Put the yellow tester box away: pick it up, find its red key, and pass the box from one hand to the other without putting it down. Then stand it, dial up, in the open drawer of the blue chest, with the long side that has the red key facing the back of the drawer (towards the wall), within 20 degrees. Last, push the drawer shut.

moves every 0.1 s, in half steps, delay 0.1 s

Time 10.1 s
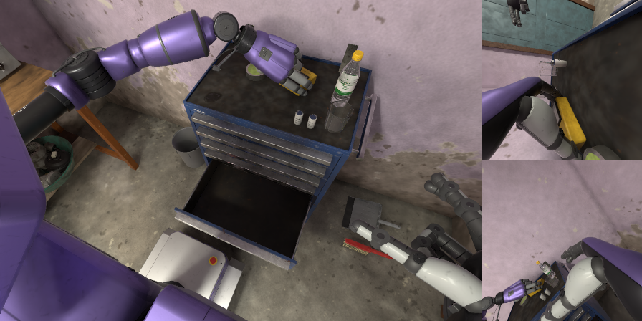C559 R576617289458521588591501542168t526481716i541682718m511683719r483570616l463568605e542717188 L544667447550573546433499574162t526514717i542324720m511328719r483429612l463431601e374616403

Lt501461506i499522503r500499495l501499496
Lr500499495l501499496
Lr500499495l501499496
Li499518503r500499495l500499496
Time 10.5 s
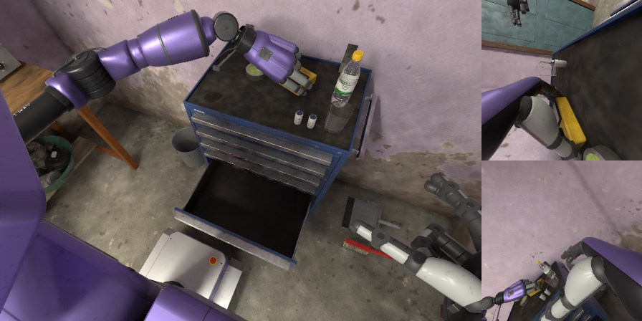C559 R576617289458521588591501542168t526481716i541682718m511683719r483570616l463568605e542717188 L544667446550573546433499574159t526514717i542327720m511329719r483429606l463430596e374616403

hold
Lr499499496l500499496
hold
Lr499498497l500499497
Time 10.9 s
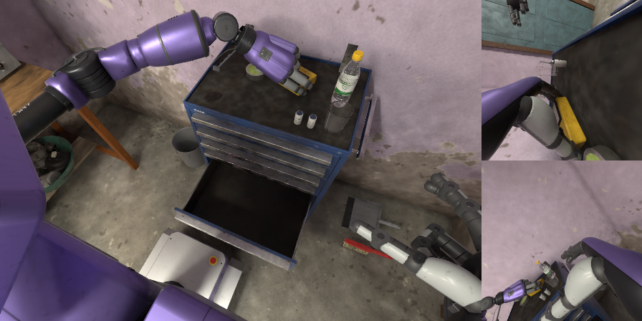C559 R576617289458521588591501542168t526481716i541682718m511683719r483570616l463568605e542717188 L544667446550573546433499574159t526514717i542328720m511329719r483428601l462429592e374616403

hold
hold
R486506508498494494500 L496476495r500497499l500499500
R471514521498486486500 L494452493500500500500
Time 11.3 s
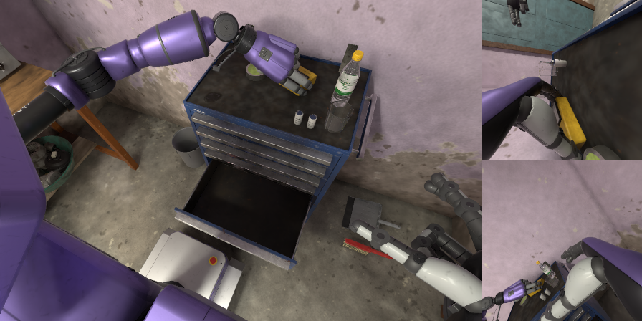C559 R576617289458521588591501542168t526481716i541682718m511683719r483570616l463568605e542717188 L544667446550573546433499574159t526514717i542328720m511329719r482427598l462427589e374616403

R461520530497482482500 L493428491
R457522531496482480500 L490410488503500503500e529460479
R455522532498480480500 L488400479507502509500e534442474
R453524532498480480500 L482398468510502512500e528434473
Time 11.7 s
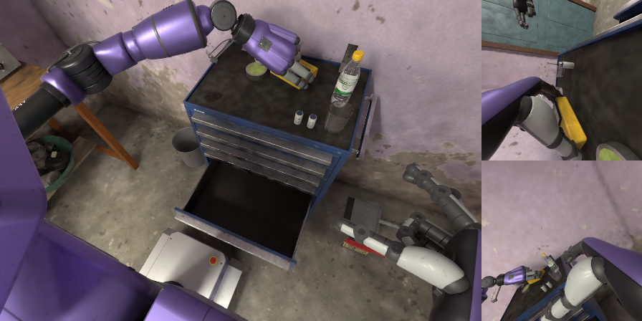C559 R569622295451530582584491553168t526481716i541682718m511683719r483570616l463568605e541718189 L542655446549574546433498574159t528513718i542327720m512329719r483425598l461427589e373610403

R451526533500480479500 L466420445510500514500e503440489
R452524535500480479500 L449448425510500514500e482450503
R450524535501482481500 L437470412510502514500e467458509
R452526535503482480500 L434484409508504514500e465466508
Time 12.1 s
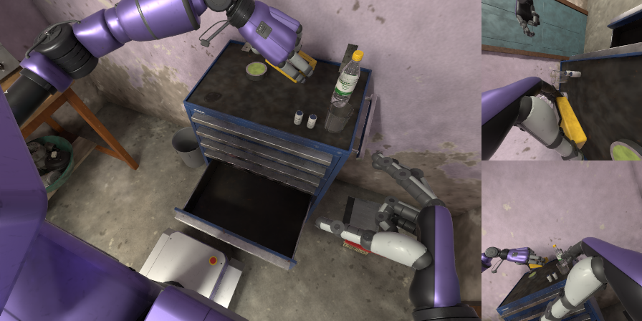C559 R558628303443539573571479567168t526481716i541682718m511683719r483570616l463568605e539720192 L536640435543574551434487574159t527513718i542327720m512329719r483425598l461427589e369594403

R451526533503482480500 L436492408506504515500t498461506l501500500e476474505
R452524535505482480500 L439488409506504515500e483468499
R451524533505482480500 L437486410505504517500e490470495
R451526533505482480500 L436488408505504517500e494474493
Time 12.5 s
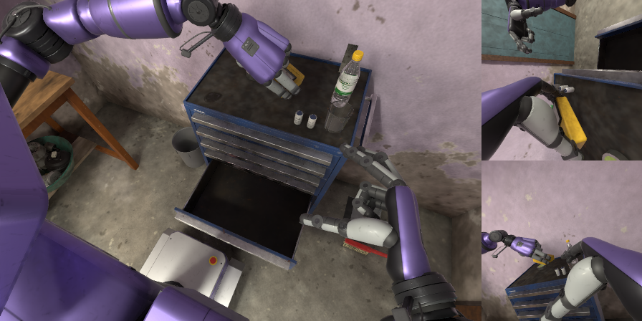C559 R548635311439547564556468576168t526481716i541682718m511683719r483570616l463568605e538722197 L522638417538573557436476573160t527514718i542327720m512329719r483425598l461426589e357582405

R452526535507482479500 L439492409505502517500e497472490
R450526535507482479500 L437494410505502517500e500464485
R451524533509482481500 L436490408507502517500
R451524533509482481500e488512539 L437488406507502517500
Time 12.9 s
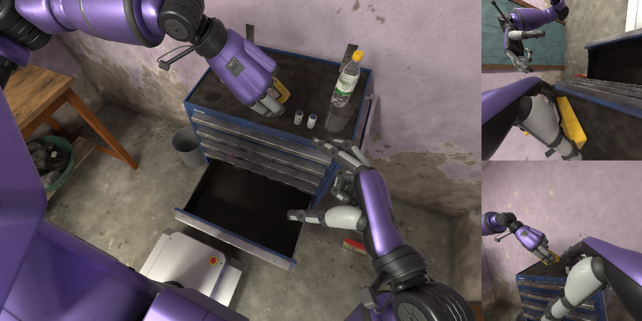C559 R537642318437554556537457582168t526481716i541682718m511683719r483570616l463568605e537723201 L508637398532573561441465573160t527514718i542327719m512329719r483425598l461426589e352570403

R451526533510482483500 L438492408505502517500t497462506i500518503m499523500
R451526533512482482500 L439492409507502517500e511470480
R451526533512482482500 L436494408507502517500e512468478
R449524533512482482500 L438500408507500517500e516468475
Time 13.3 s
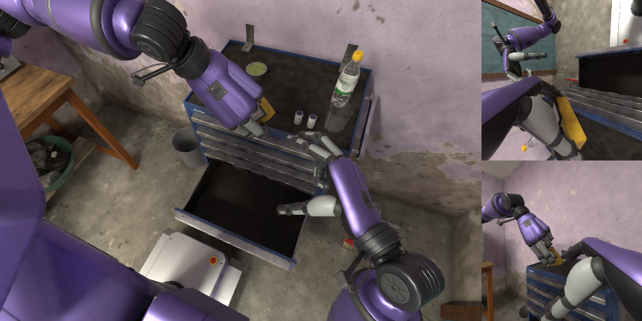C559 R527648326437560550517448584168t526481716i541682718m511683719r483570616l463568605e535725208 L494636379526571565445455571160t526514718i542327719m512328719r483425598l461426589e350559398

R449526533514482483500 L444524414507500517500e527482478
R452528535514482483500 L454552426509502518500e538496481
R452528535515482485500 L464578440509502516500e548512486
R451526533515482485500 L472590452509500516500e554524491
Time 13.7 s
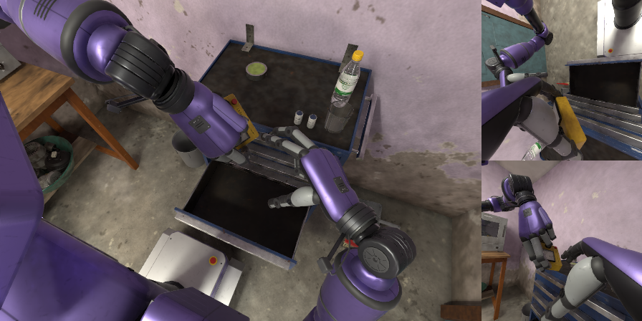C559 R516654333438564545496440580168t526481716i541682718m511683719r483570616l463568605e533727215 L481641362520569570451445568160t526514718i542327719m512328719r483425598l461426589e353551391

R451526533516482485500 L473596458508502514500e556530492
R453528532517482487500 L476596459508504512500e555534495
R453532530518482489500 L476594459508504512500e557562509
R454536530516484489500 L476592461505502511500e557606532
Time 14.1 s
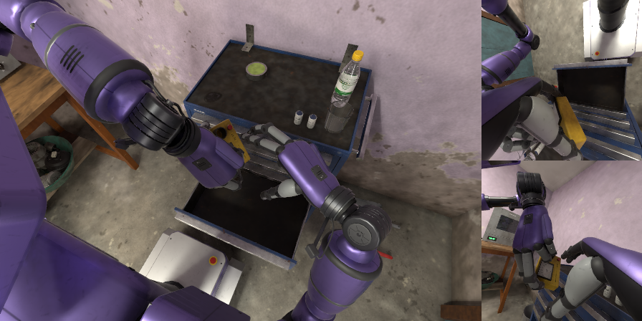C559 R506661341438566542476433570168t526481716i541682718m511683719r483570616l463568605e529729222 L475662353513564575458435563160t526514718i542326719m512328719r483425598l461426589e366552385

R458538529512488492500 L479582464505502509500t500462506m498524500e550632544
R465532523509492495500 L483564471504504507500e536622540
R478518510 L488534481e517578524
R492502500502502499500 Le500534515
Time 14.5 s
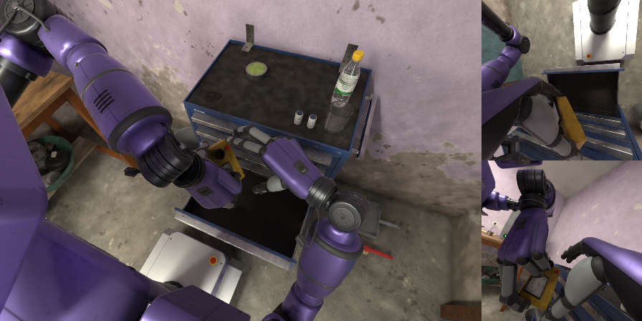C559 R497669347438567541464429561168t526481716i541682718m511683719r483570616l463568605e523732227 L471680347509562578464429560160t526513718i542326719m511328719r483425598l461426589e378573390

hold
L499494496498500501500
hold
hold
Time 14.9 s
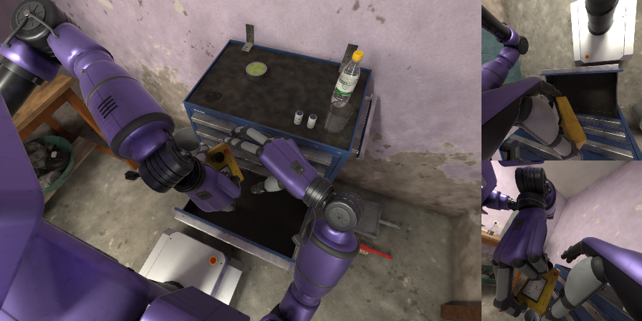C559 R496670347439567542464429560168t526481716i541682718m511683719r483570616l463568605e522733226 L470681346509562578465429561160t526513718i542326719m511328719r483425598l461426589e379576390

R499498498
hold
R499496496 L501496498502500499500
R499496496
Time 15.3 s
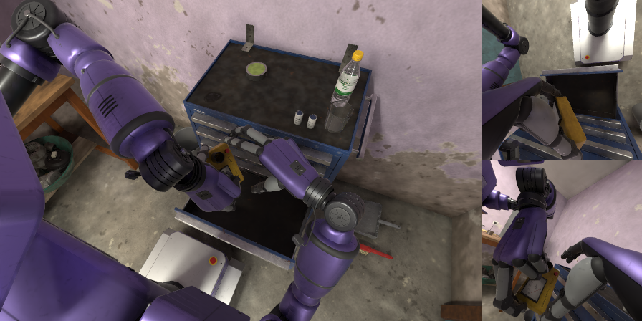C559 R496670348439567542464429560168t526481716i541682718m511683719r483570616l463568605e521733226 L471681346509562578465429561160t526513718i542326719m511328719r483425598l461426589e379576391

L499496496
hold
Lt500464506i499519503
R491508507500498500500
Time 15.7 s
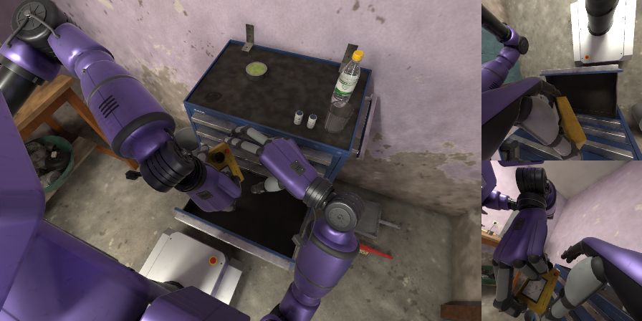C559 R496670347439567542464429560168t526481716i541682718m511683719r483570616l463568605e522733226 L471681346509562578465429561160t526513718i542326719m511328719r483425598l461426589e380576390

R479528521497494503500
R467542528495492506500
R461544530496492507500
R461538524497496505500e466512520
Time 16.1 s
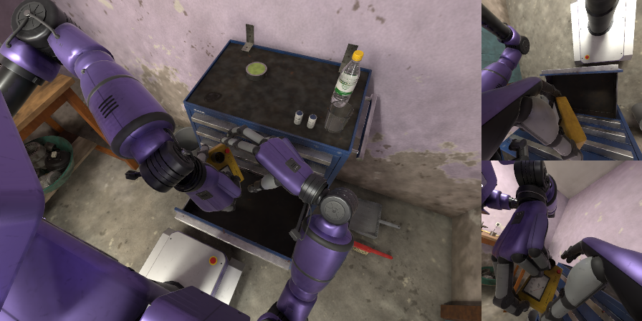C559 R492675351436566538463429560168t526481716i541682718m511683719r483570616l463568605e519733228 L471681346509562578465429561160t526514718i542327719m511328720r483425598l461426589e379576390

R466532518e467512516
R470526513
R474522510
R483514505
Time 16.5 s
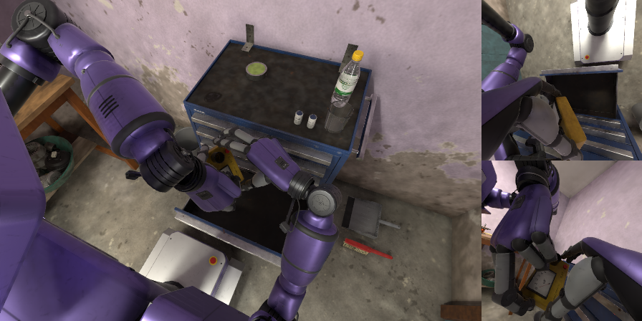C559 R484683356433565535463429561168t526481716i541682718m511683719r483570616l463568605e513736229 L471681346509562578465429561160t526514718i542327719m511328720r483425598l461426589e379576390

R492504500
hold
R499498498
hold
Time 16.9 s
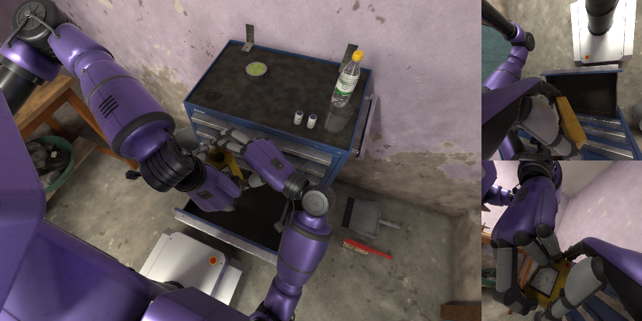C559 R482685357433565536464429561168t526481716i541682718m511683719r483570616l463568605e510737229 L471681346509562578465429561160t526514718i542327719m511328720r483425598l461426589e379576390

Rt500508502i500488501m500492500
Rt500512502i500485501m500488500
Rt500511501i501487500m500488500
Rt499500500i501503500m500488500
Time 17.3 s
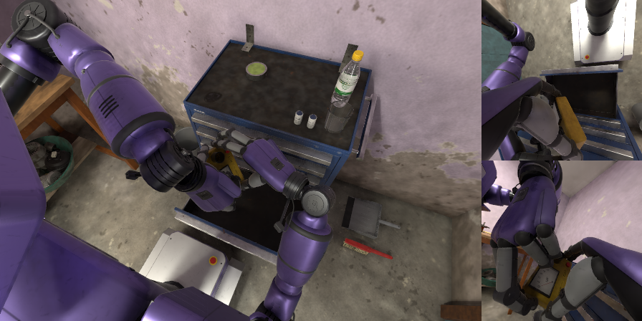C559 R482685357434565536464429561163t527486717i541673719m511676719r483570616l463568605e510737228 L471681346509562578465429561160t526514718i542327719m511328719r483425598l461426589e379576390

Rt500507502i500495501m500498500r500500499l500500499
Rt500523505i499487503m500492501r500501496l500501496 L498498499502500499500
Rt501540505i499479503m500485501r500500495l501501495
Rt501543504i499478503m500481500r500500495l502501495 L499496496t499464506
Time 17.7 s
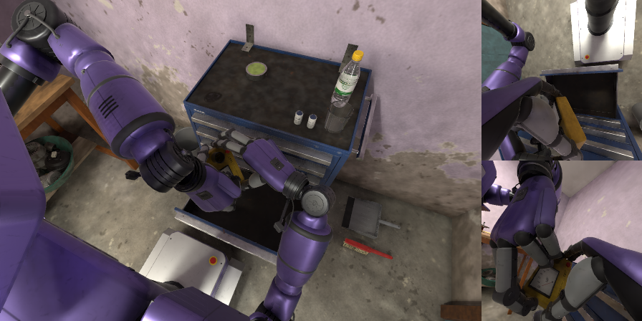C559 R482685357434565536464429561159t526488718i542672719m511673719r483570615l462568603e510737228 L471681346510561578465428560160t526513718i541327719m511328719r483425598l461426589e380576390

Rt501541504r500500495l501501496
Rt501538504i498477503m500480500r500501495l501501496
Rr500501495l501501496
Rr500501495l500501496
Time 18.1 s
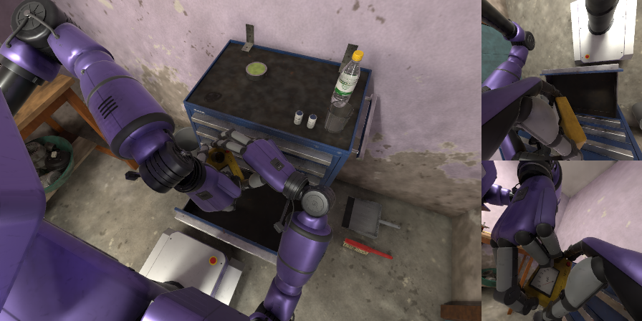C559 R482685357433565536464429561155t526492718i542673719m511673719r483570608l463570597e510737228 L471681346510561578465428560160t526514718i541327719m511328720r483425598l461426589e380576390

Rr500501495l500501496
Rr499501495l500501496 L499500498500500500500t499482504i500509502m500512501
Lt500499500i500500501m500501500l500500501
Rt502538504r499502497l500501497 Lt500501500i500498500m500498500l500500501
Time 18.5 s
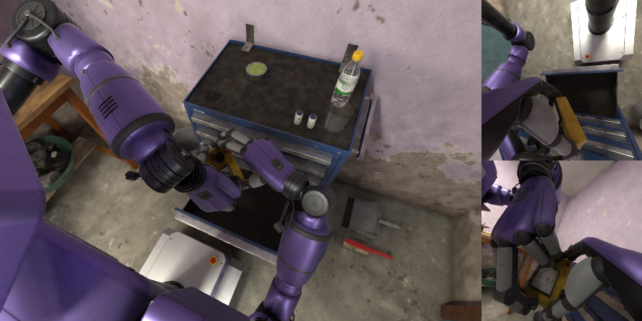C559 R482685357434565536464429561155t526491718i542673719m511673719r483571602l462571592e510737228 L471681346510561578464429560161t526514717i541327719m511328720r483425598l461426589e380576390

Lt500502499i500498500m500497500l501500500
Lt500502499i500498500m500496500l501500500
Rr500503498l500501499 Lt500502500i499498501m500491500r500501503l501501502
Lt500502500r499500506l502505505
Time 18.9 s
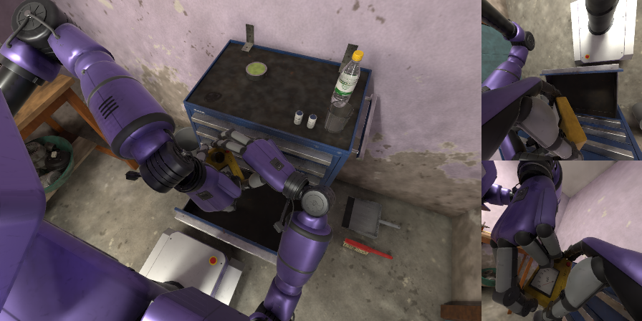C559 R482685357434565536463429561155t526491718i542673719m511673719r482573599l462573590e510737228 L471681346510561578465429560167t526516717i542322719m511325720r483424598l461426589e380576390

Li499499500r500502507l501502505
Li500498499r500504511l501503509
Lt501500500i500498499l501501507
Lr500500505l500500505
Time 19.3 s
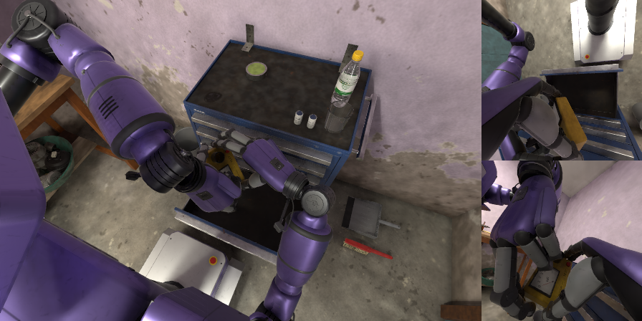C559 R482685357434566536463429561155t526491718i542673719m511673719r483575598l461574589e510737228 L471681346510561578465429560168t526518716i541318718m511317720r483427606l462430596e380576390

Lr500500504l501500503
Li500501501l501500503
hold
Lr500501502l501501502
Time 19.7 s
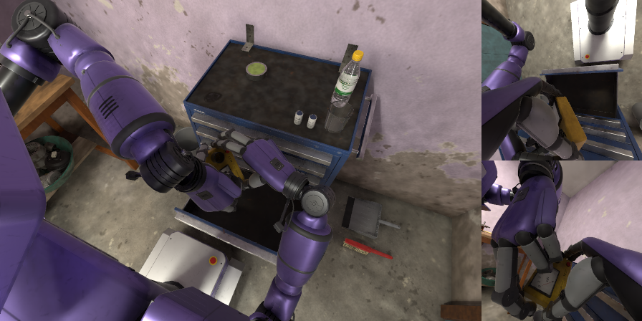C559 R482685357434566536463429561155t526491718i542673719m511673719r483575598l461574589e510737228 L471681346509561578465429560168t527519716i541316718m511317720r483429614l463431603e380576390

hold
hold
hold
hold
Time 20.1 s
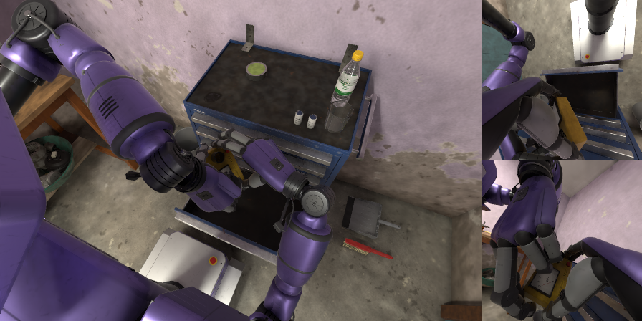C559 R482685357434565536463429561155t526491718i542673719m511673719r483575598l461574589e510737228 L471681346510561578465429560168t527519716i541317718m511317720r483430616l463432604e380576390

hold
Rt504538504i499476503m499480500 Li500502501
hold
hold
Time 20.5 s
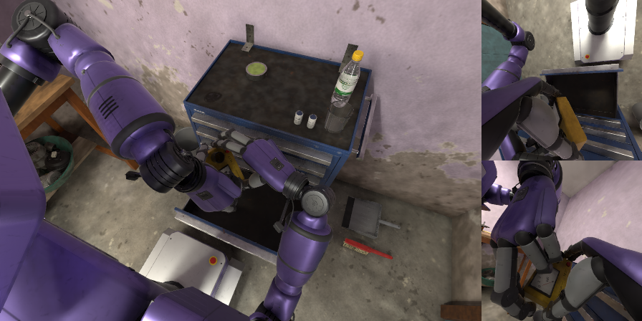C559 R482685357434565536463429561155t526491718i542673719m511673719r483575598l461574589e510737228 L471681346510561578465429560168t527519716i542316718m511317720r483430616l463432604e380576390

hold
hold
hold
hold
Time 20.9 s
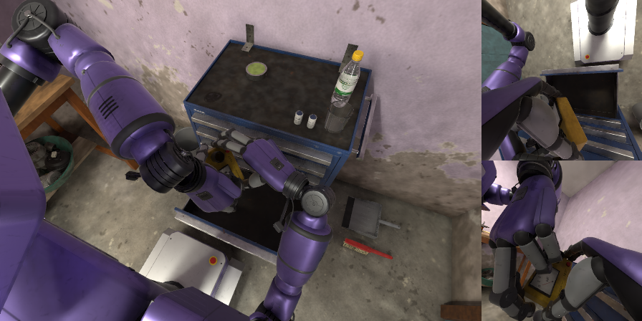C559 R482685357434565536464429561155t527491718i541673719m510673719r483575598l461574589e510737228 L471681346510562578465429561168t527519716i542318719m511317720r483430616l463432604e380576390

hold
hold
hold
Rt502537504m500480500
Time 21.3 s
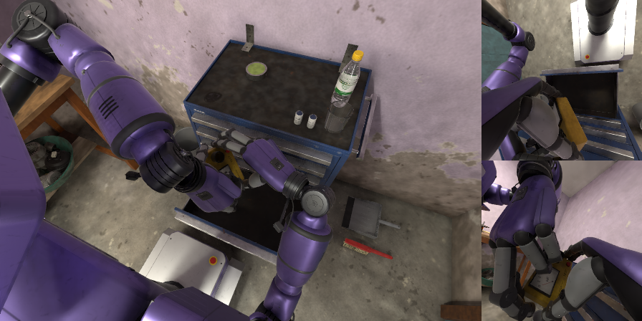C559 R482685357434565536464429561155t527491718i541673719m510673719r483575598l461574589e510737228 L471681346510562578465429561168t527519716i542318719m511317720r483430616l463432604e380576390

hold
hold
hold
hold
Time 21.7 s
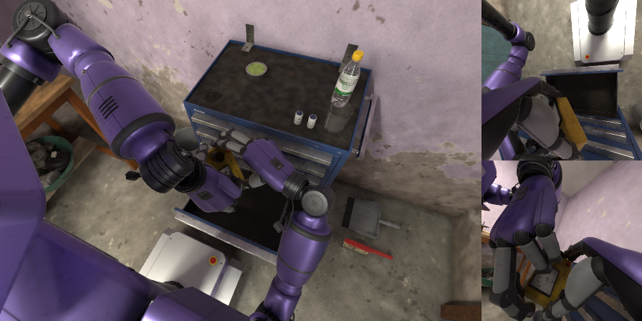C559 R482685357434565536464429561155t527491718i541673719m510673719r483575598l461574589e510737228 L471681346510562578465429561168t527519716i542318719m511317720r483430616l463432604e380576390

Li499500500
hold
hold
Li500501500
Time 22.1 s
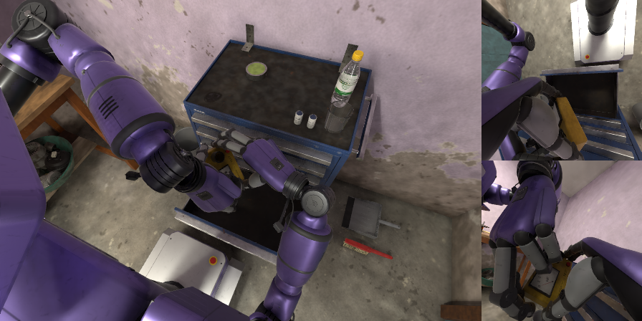C559 R482685357434565536464429561155t527491718i541673719m510673719r483575598l461574589e510737228 L471681346510562578465429561168t527519716i541317718m511317720r483430616l463432604e380576390

hold
hold
hold
L498496501
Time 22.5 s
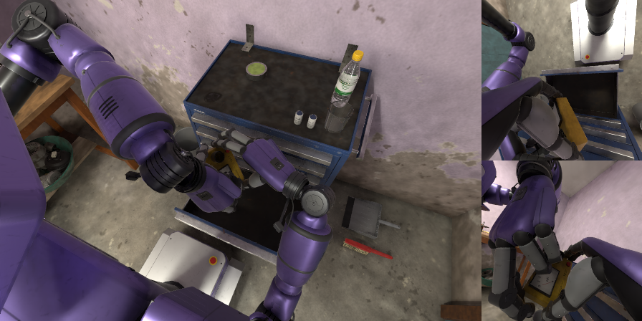C559 R482685357434565536464429561155t527491718i541673719m510673719r483575598l461574589e510737228 L471681346510562578465429561168t527519716i541318719m511317720r483430616l463432604e380576390

Lt500499500
hold
hold
Li500499500
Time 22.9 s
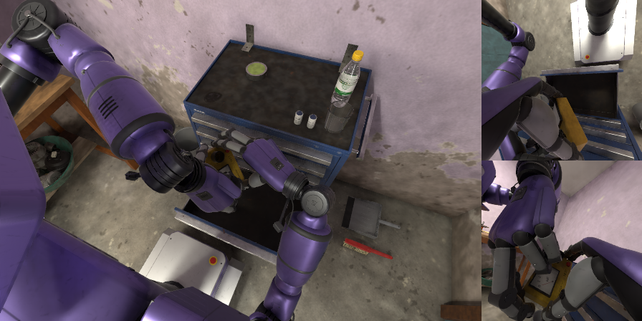C559 R482685357434565537464429561155t527491718i541673719m510673719r483575598l461574589e510737228 L471681346510562578465429561168t527519716i541319719m511317720r483430616l463432604e380576390

Rt501537504
hold
hold
hold
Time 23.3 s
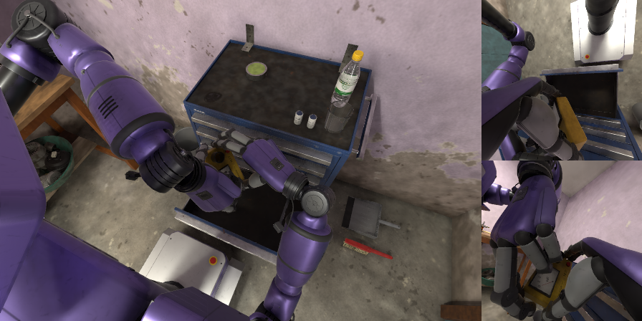C559 R482685357434565536464429561155t526491718i542673719m511673719r483575598l461574589e510737228 L471681346510561578465429560168t526518716i542316718m511317720r483430616l463432604e379576390

hold
L498488484e498526513
L493472462e507522504
L491454440
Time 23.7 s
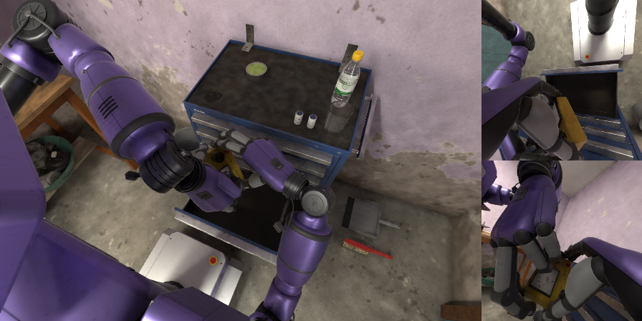C559 R482685357434566536464429561155t526491718i542673719m511673719r483575598l461574589e510737228 L471680345510562578465429560168t526518716i542317718m511317720r483430616l463432604e380577390

L491442426
R505508494498498499500 L489440420
R514530492493494491500 L484440423
R526552488489490484500 L473450441e503472482
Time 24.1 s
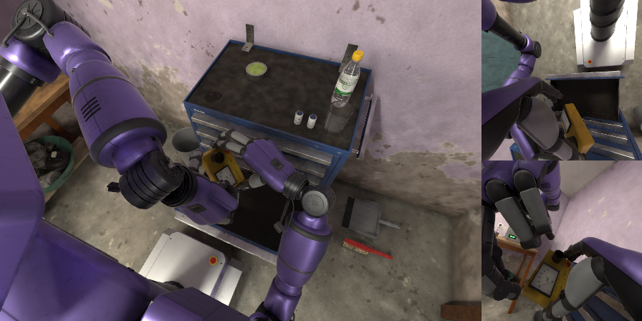C559 R483687357434567535461431561156t526491718i542673719m511673719r483575598l461574589e513736228 L468668329510562578464429561168t526518716i541317718m511317720r483430616l463432604e386570382

R533566484488486481500 L456464469e478462496
R537576483487484477500 L458480491e468474511
R539584483486484473500 L477490498
R543588482485484471500e560470514
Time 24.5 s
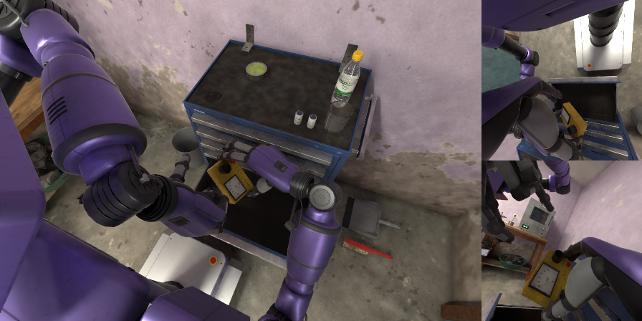C559 R489701353441577524447441561156t526491718i542673719m511673719r483575598l461574589e521733227 L462661323511561578464429560168t527518716i541317718m511317720r483430616l463432604e384563380

R544588479485484471500e554472516
R540586480487484470500e550472515
R538588479489486468500e547472511
R538588479489486468500e541474511
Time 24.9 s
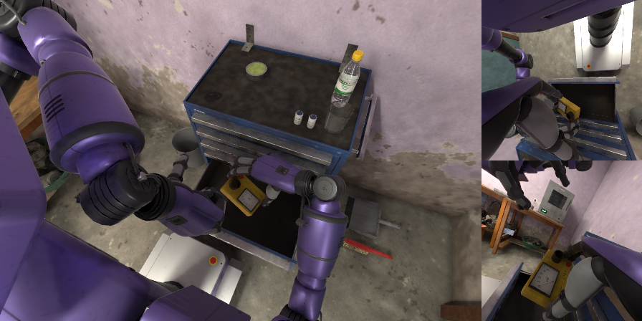C559 R499723349457590509429460558155t526491718i542673719m511673719r483575598l461574589e532728226 L461661324510561578465429560168t527518716i541317718m511317720r483430616l463432604e383563380

R538588479491484467500e534478511
R532590482493484469500
R522594483496484470500
R513598488496486472500
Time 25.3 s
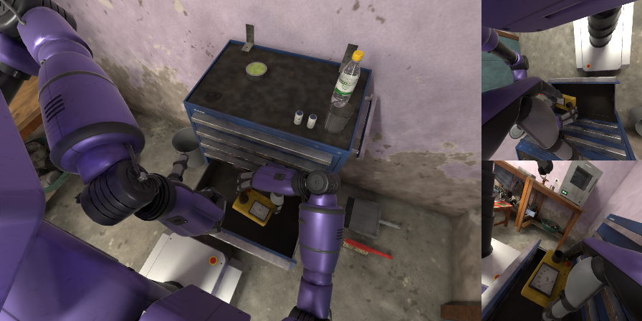C559 R508745344479598498415483550155t526491718i542673719m511673719r483575598l461574589e540723225 L461661324510561578465428560168t527518716i541317718m511317720r483430616l463432604e384563380

R505600494498490478500
R499602498500494485500e482512503
R498602499502498493500e472518498
R497602497503500497500e472518496
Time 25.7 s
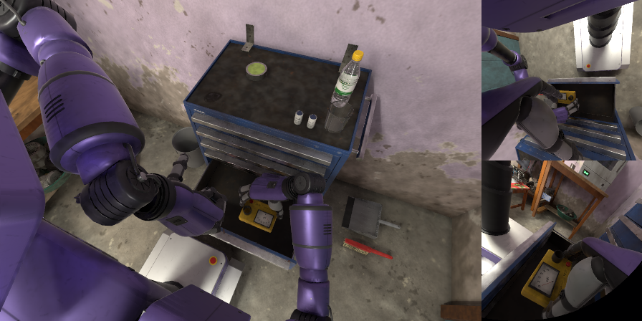C559 R512768342496600493409499542155t526491718i542673719m511673719r483575598l461574589e540723224 L461661324510561578465428560168t527518716i541317718m511317720r483430616l463432604e384563380

R497600497e472518498
R498592499
R496578499
R498550501
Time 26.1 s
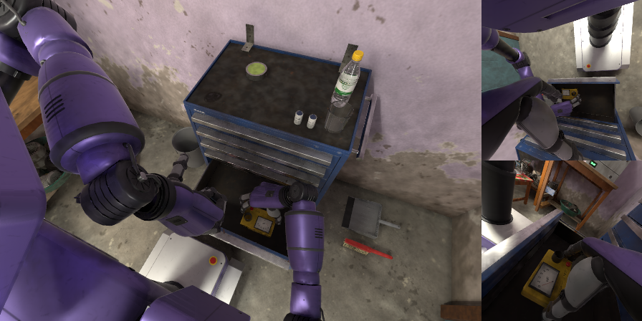C559 R511791342497600492409500541155t526491718i542673719m511673719r483575598l461574589e535726221 L461661324510561578465429560168t527518716i541317718m511317720r483430616l463432604e383563380

R498518501
hold
hold
hold
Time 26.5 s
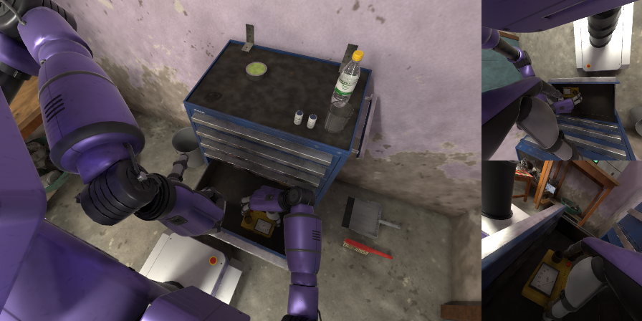C559 R512798342497600494409500542155t526491718i542673719m511673719r483575598l461574589e533727220 L461661324510561578465429560168t527518716i541317718m511317720r483430616l463432604e383563380

hold
hold
R498494499t502536504i498476503
hold
hold
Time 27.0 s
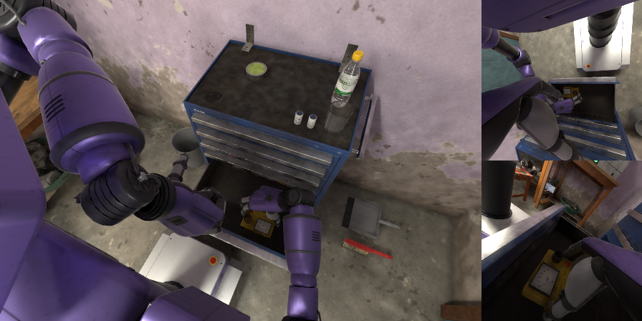C559 R511798342497600494409500542155t526491718i542673719m511673719r483575598l461574589e533727220 L461661324509561578465428560168t527518716i541317718m511317720r483430616l463432604e383563380

R499494498
hold
hold
hold
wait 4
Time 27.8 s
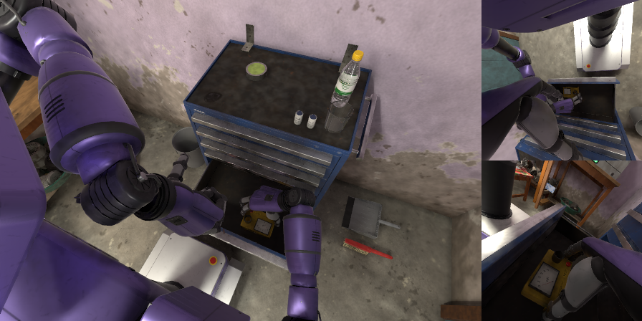C559 R511798342497600494409500542155t527491718i541673719m510673719r483575598l461574589e533727220 L461661324509561578465429560168t527518716i541317718m511317720r483430616l463432604e383563380

hold
hold
hold
hold
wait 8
